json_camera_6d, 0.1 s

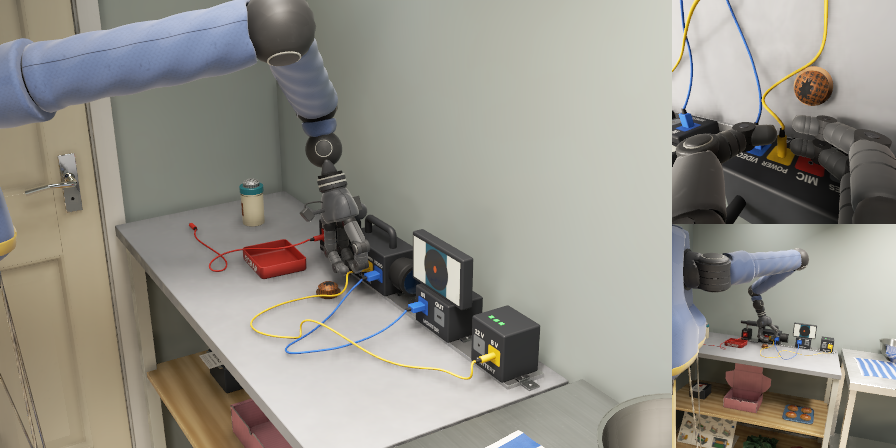R 39 100 1856, 24 97 3, -37 6 93, 16, tips 0 -20 158, 15 19 160, -15 19 160. Camera 835, -3 -93 -37
{"arm": {"position": [0.039, 0.100, 1.856], "rotation": [-0.896, 0.238, -0.375, -0.372, 0.060, 0.926], "gripper": 0.016, "thumb": [0.000, -0.020, 0.158], "index": [0.015, 0.019, 0.160], "middle": [-0.015, 0.019, 0.160]}}

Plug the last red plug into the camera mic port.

{"arm": {"position": [0.036, 0.095, 1.855], "rotation": [-0.896, 0.239, -0.374, -0.371, 0.060, 0.927], "gripper": 0.016, "thumb": [0.000, -0.021, 0.158], "index": [0.015, 0.020, 0.160], "middle": [-0.015, 0.020, 0.160]}}
